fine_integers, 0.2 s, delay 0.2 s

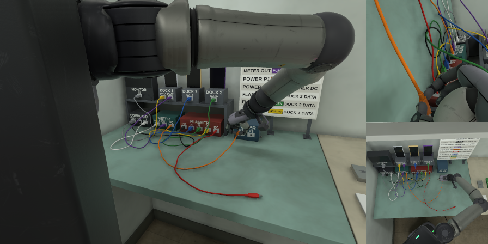R 409 -468 60, 35 -24 -91, 56 83 0, 1, tips 15 28 90, 16 47 91, 5 37 54, -8 36 49. Base. Camera -260 -170 362, 94 -13 -33, -16 -99 -5
40922,-46797,6016,8000,25946,-1721,103,1457,2829,9049,1553,4663,9118,542,3722,5437,-843,3554,4864,0,0,0

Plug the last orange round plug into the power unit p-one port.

43478,-48599,4746,8032,25878,-1797,0,1512,3339,8806,1668,4158,8821,542,3782,5326,-842,3623,4693,9,6,0
